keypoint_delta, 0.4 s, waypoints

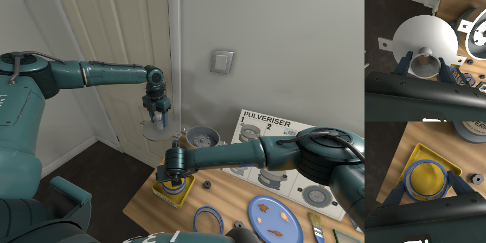R -35 489 280, -9 94 33, 97 1 23, 97. L -105 355 471, 1 100 0, 88 0 -47, 57. Base. Camera 563, 0 60 80, 100 0 0

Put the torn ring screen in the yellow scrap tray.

R499525500509501503490501499 L500498500492500504509500495 B500500500
